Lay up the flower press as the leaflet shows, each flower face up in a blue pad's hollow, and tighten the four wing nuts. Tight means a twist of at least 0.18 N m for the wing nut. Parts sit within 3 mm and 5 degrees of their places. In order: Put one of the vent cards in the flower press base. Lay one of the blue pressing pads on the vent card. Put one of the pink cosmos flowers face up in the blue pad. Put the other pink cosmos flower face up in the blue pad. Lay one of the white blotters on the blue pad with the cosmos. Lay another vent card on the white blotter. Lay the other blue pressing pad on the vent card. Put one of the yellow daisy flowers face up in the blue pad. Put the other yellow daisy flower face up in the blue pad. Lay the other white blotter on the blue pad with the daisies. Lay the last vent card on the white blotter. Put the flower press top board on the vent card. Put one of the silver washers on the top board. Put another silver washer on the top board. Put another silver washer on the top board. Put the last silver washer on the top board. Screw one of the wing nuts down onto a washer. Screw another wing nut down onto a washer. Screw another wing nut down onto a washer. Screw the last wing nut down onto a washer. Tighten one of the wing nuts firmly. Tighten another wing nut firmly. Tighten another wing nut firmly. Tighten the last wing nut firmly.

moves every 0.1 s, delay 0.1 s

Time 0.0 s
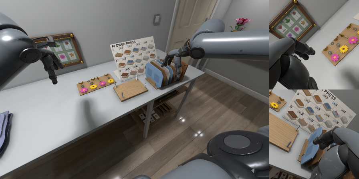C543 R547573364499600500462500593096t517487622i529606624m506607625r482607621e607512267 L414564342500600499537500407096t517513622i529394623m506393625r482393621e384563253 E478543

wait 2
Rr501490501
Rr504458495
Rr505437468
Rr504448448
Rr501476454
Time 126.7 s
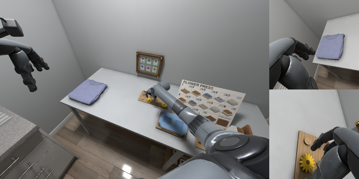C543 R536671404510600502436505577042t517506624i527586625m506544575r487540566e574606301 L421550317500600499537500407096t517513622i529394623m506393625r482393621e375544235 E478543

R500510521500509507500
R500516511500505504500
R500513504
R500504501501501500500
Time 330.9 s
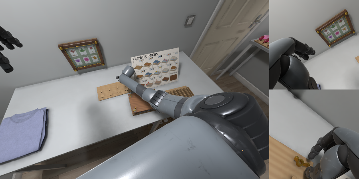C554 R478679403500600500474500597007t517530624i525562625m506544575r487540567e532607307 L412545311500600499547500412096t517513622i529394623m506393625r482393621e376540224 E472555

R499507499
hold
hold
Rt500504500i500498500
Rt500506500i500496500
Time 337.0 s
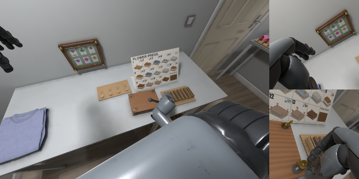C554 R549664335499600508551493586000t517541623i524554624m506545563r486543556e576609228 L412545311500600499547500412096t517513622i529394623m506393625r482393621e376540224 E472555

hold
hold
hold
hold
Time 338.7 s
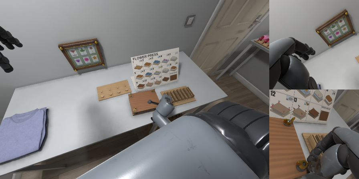C554 R549667335498600510551492586000t516540623i524554625m506545563r486543556e575609228 L412545311500600499547500412096t517513622i529394623m506393625r482393621e376540224 E472555

Rt501498500i500502500
Rt501498500i500502500
Rt501493500i501506500m500499502r500499502
Rt501485500i501512501m500499505r500499505
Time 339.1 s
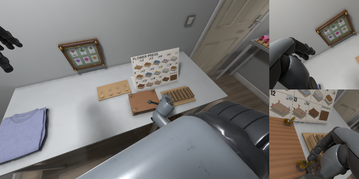C554 R549667335499600510551492586000t516538623i524556624m506545563r486543556e575609228 L412545311500600499547499412096t517513622i529394623m506393625r482393621e376540224 E472555

Rt501477499i502517501m500500506r500499505
Rt500485500m500500506r500499505
Rt500493500m500500506r500499505
Rm500499505r500499505
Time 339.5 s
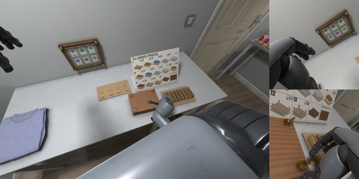C554 R549668335499600510551492586023t517518623i526572625m506545570r487542561e575609228 L412545311500600499547500412096t517513622i529394623m506393625r482393621e376540224 E472555

Rt500501500
hold
hold
R500500499499500500500e506499503
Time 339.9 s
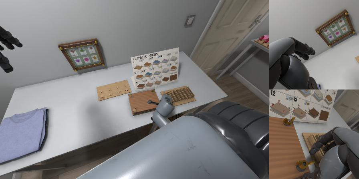C554 R549668335499600510551492586024t517518623i526574625m506543574r487541566e575609228 L412545311500600499547500412096t517513622i529394623m506393625r482393621e376540224 E472555

R499499498498500500500e509498505
R497498496498500500500e505498502
R495498493498500500500
R495498492498500500500
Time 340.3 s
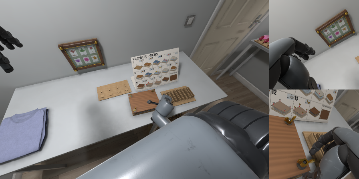C554 R548667334499600507551495586024t517518623i526574625m506543574r487541566e577609229 L412546311500600499547500412096t517513622i529394623m506393625r482393621e375540224 E472555

R496498493498500499500
R499499495498500499500
R501499496498500500500
R503499494497500500500
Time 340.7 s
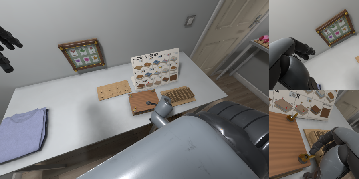C554 R547667331499600504551497586024t517518623i526574625m506543574r487541566e577609228 L412546311500600499547500412096t517513622i529394623m506393625r482393621e376540224 E472555

R504500491
R501500486498500499500i500498500
R495500483e507494495
R487500486499500500500i500496499e505497499
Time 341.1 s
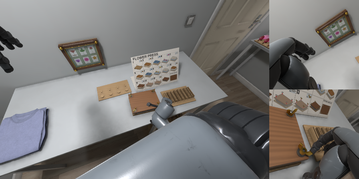C555 R548666326500600501551499586026t517518623i526577625m506543574r487541566e577607225 L412546311500600499547499412096t517513622i529394623m506393625r482393621e376540224 E472555

R482500492
R480500502i500495499
R481500512
R489500519
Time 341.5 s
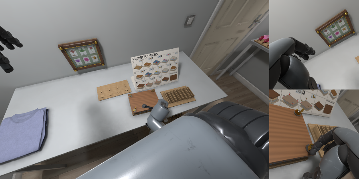C554 R540666325500600501551500586024t517518623i526573624m506543574r487541566e576608226 L412545311500600499547500412096t517513622i529394623m506393625r482393621e375540224 E472555

R500500522
R511500518i500502501
R518500512i500504501
R519501503
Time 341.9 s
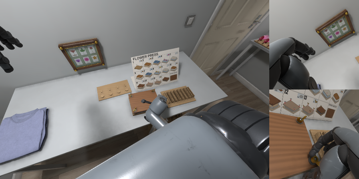C554 R542666332500600500550500586022t517518623i526569624m506543574r487541566e575612233 L412546311500600499547500412096t517513622i529394623m506393625r482393621e376540224 E472555

R516501496i501506501
R511500493e508493494
R507500493i500503500
R504500495i500501500
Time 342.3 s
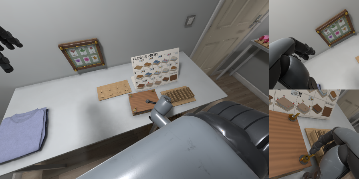C554 R547666331500600500550500586025t517518623i526576625m506543574r487541566e578610231 L412546311500600499547499412096t517513622i529394623m506393625r482393621e376540224 E472555

R501500498
Ri500498500
hold
Ri500497500
hold
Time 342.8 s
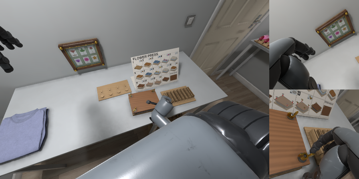C554 R548667331500600500550500586026t517518623i526577625m506543574r487541566e578609230 L412546311500600499547499412096t517513622i529394623m506393625r482393621e376540224 E472555

R501500496i500496499
R503501491
R501501486i500496499
R496500482i500496500
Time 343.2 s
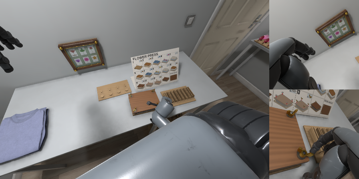C555 R548667328500600500550500586025t517518623i526576625m506543574r487541566e579608228 L412546311500600499547499412096t517513622i529394623m506393625r482393621e376540224 E472555

R489500484
R482500491
R479500501
R481500511e495512518
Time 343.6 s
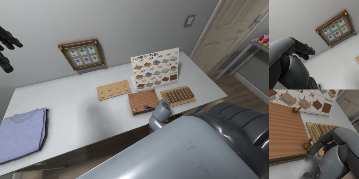C554 R543667323500600500551500586024t517518623i526573625m506543574r487541566e577606225 L412545311500600499547500412096t517513622i529394623m506393625r482393621e375540224 E472555

R489501518e501512524
R499501522e501510522
R508501519i500502500e502506515
R516500513i500504500e506500507
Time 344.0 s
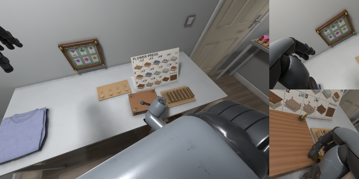C554 R539667331500600500551500586022t517518623i526569624m506543574r487541566e576611232 L412545311500600499547500412096t517513622i529394623m506393625r482393621e376540224 E472555

R521500504
R521500495i501506501
R517500486i501506501
R509501479
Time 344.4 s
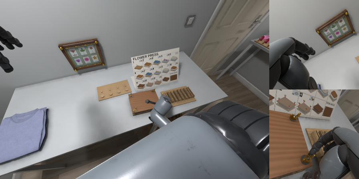C555 R547667331500600500550500586024t517518623i526575625m506543574r487541566e579609232 L412546311500600499547499412096t517513622i529394623m506393625r482393621e376540224 E472555

R498501478
R488500482i500498500
R481500491i500496499
R479500501i500495499
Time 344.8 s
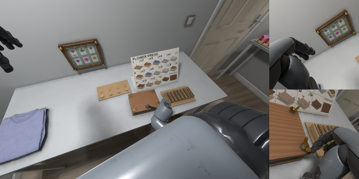C554 R545667324500600501551499586027t517518623i526579625m506543574r487541566e579606225 L412545311500600499547500412096t517513622i529394623m506393625r482393621e375540224 E472555

R482500510i500494499e492512515
R488500518i500496500
R498501521
R508501519
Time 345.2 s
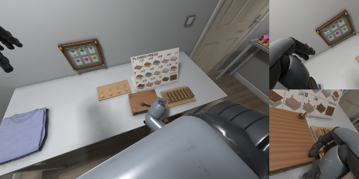C554 R539667329500600501551500586023t517518623i526571624m506543574r487541566e576610230 L412545311500600499547500412096t517513622i529394623m506393625r482393621e376540224 E472555

R516500513
R521500504i500504501
R521500495i501505501
R517500485i501506501
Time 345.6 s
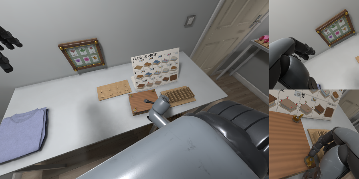C554 R545667332500600500550500586022t517518623i526570624m506543574r487541566e577611232 L412546311500600499547499412096t517513622i529394623m506393625r482393621e376540224 E472555

R508501479
R497501478e502490485
R488500483e498496491
R481500491i500496500e493503498
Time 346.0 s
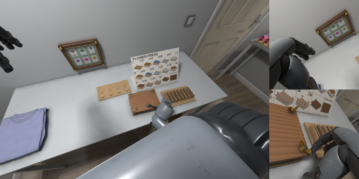C554 R547667325500600501551499586026t517518623i526578625m506543574r487541566e579606226 L412545311500600499547500412096t517513622i529394623m506393625r482393621e375540224 E472555

R479501501e489509506
R482501511i500495499e489512514
R489500518e492512517
R498500521i500498499e495510518
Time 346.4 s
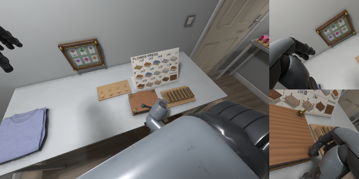C554 R539668326500600500551500586024t517518623i526573625m506543574r487541566e576609228 L412545311500600499547500412096t517513622i529394623m506393625r482393621e376540224 E472555

R508500519i500501500e501506513
R517500513e506500507
R520501504i500504501e509496499
R519501496i500505501e509492492
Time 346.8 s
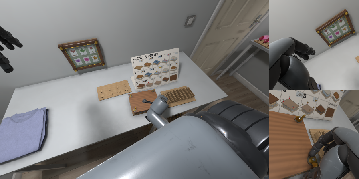C554 R543668333500600500550500586022t517518623i526570624m506543574r487541566e576612233 L412546311500600499547499412096t517513622i529394623m506393625r482393621e376540224 E472555

R515500491i500505501e507491489
R508500489e504492490
R504499491e502495493
R501496496e501498497
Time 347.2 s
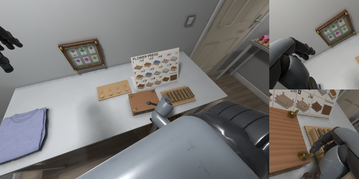C554 R548668330500600500550500586026t517518623i526577625m506543574r487541566e579608229 L412546311500600499547500412096t517513622i529394623m506393625r482393621e376540224 E472555

R499490501i500497500e500501502
R498484506i500496500e499503505
R497484511e498506510
R495490516e496509516
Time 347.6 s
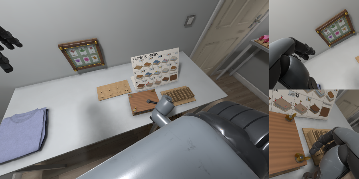C554 R548663331500600500551500586025t517518623i526575625m506543574r487541566e579608229 L412545311500600499547500412096t517513622i529394623m506393625r482393621e376540224 E472555

R496496515
R498499508
hold
hold
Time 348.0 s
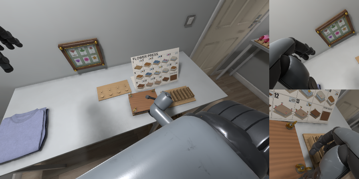C555 R546661335500600500551500586024t517518623i526574625m506543574r487541566e578611234 L412546311500600499547499412096t517513622i529394623m506393625r482393621e376540224 E472555

hold
hold
hold
Re490503496
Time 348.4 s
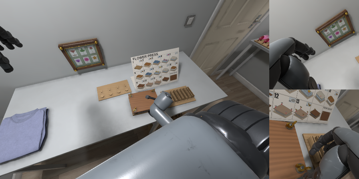C554 R546661336500600500550500586024t517518623i526574625m506543574r487541566e578611235 L412545311500600499547500412096t517513622i529394623m506393625r482393621e376540224 E472555

Re479505491
Re477505491
hold
hold
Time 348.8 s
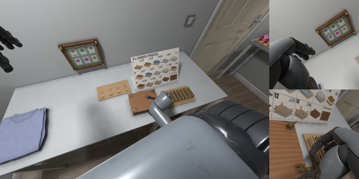C554 R546661336500600500551500586024t517518623i526574625m506543574r487541566e571613231 L412545311500600499547500412096t517513622i529394623m506393625r482393621e376540224 E472555

hold
hold
R500500500500496500500t500501500e511496503
R499500500500492500500t500502500i500497499e524492506
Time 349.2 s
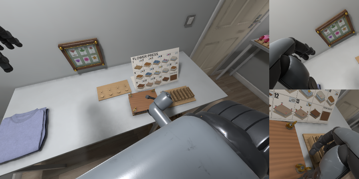C554 R546661336500600500550500587024t517518623i526574625m506543574r487541566e570613231 L412545311500600499547500412096t517513622i529394623m506393625r482393621e376540224 E472555

R500499500500487500500i500496499
R501499501499483500500t500507499i499491498m500500498r500500499
R500499501499482500500t500504500i500498500m500500501r500500501
R500499501500481501500t500505500i500496500m500501500r500499500e527485503
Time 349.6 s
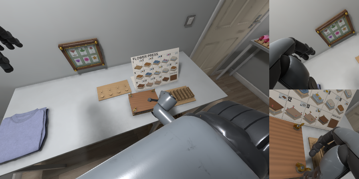C554 R546661336501600500530500595017t517522623i525568624m506544574r487541566e580609233 L412545311500600499547500412096t517513622i529394623m506393625r482393621e376540224 E472555

R500499500500481501500t499499501i500502501m500500501r500500501
R500499500500481500500t500503501i500498501
R500499501500481500500t500504499i500496499r500500499
R500499501500481500500t501512497i499489497m500500497r500500497
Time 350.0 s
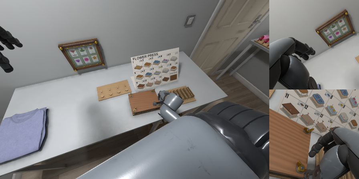C554 R546660336500600500501500600014t517525624i525567625m506544575r487540567e592602235 L412545311500600499547500412096t517513622i529394623m506393625r482393621e376540224 E472555

R500499501500481501500t500501500i500499500m500500501r500499500
R500499501500482501500t500504500i500497500m500500499r500500499
R500499500500482500500t499496502i500504502m500500502r500500502
R499499500500481500500t500501500i500499500e525474522
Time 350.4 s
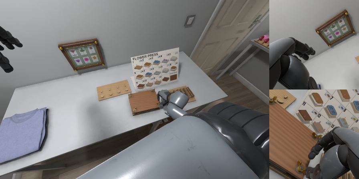C554 R546660336500600500473500596006t517530623i525562624m506544574r487540565e602594240 L412545311500600499547500412096t517513622i529394623m506393625r482393621e376540224 E472555

R499499501500481500500t499499501i500502501
R500500501499481500500
R500501500499482501500t500499500
R500500500500482501500
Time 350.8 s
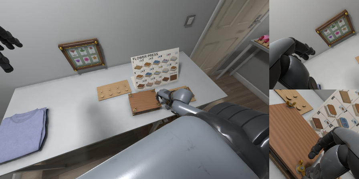C554 R546660336500600500446500584008t516529624i525564625m506544575r487540567e612583251 L412545311500600499547500412096t517513622i529394623m506393625r482393621e376540224 E472555

R499500501500481500500
R499500501500481500500
R499500500500481500500
R499500500499481500500
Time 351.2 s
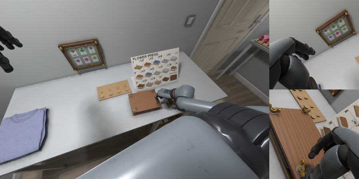C554 R545660337500600500425500566008t517529623i525564625m506544575r487540567e618569265 L412545311500600499547500412096t517513622i529394623m506393625r482393621e376540224 E472555

R499500500499481500500
R499500501500482500500
R499501500500487500500
R500500500499492500500
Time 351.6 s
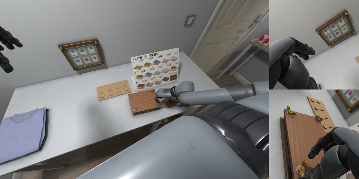C554 R545660337500600501409500542008t517529623i525564625m506544575r487540567e616551284 L412546311500600499547500412096t517513622i529394623m506393625r482393621e376540224 E472555

R500500499499494501500
R500500500500495500500
R499500499500495500500
R499500498500494500500
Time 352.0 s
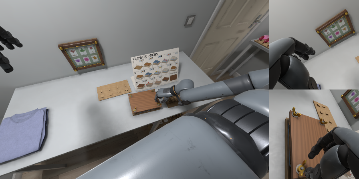C554 R545660337500600500406500534008t517529623i525564625m506544575r487540567e613545293 L412545311500600499547500412096t517513622i529394623m506393625r482393621e376540224 E472555

R501500501500495500500
R501500502500496500500e490490514
R500500500500495500500
R500500500499495500500
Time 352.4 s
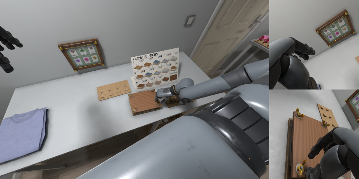C554 R545661337500600501404500527008t517529623i525564625m506544575r487540567e609540299 L412546311500600499547500412096t517513622i529394623m506393625r482393621e376540224 E472555

R501500499499495500500
R500500499499495500500
R500501498499495500500
R500501499499496500500
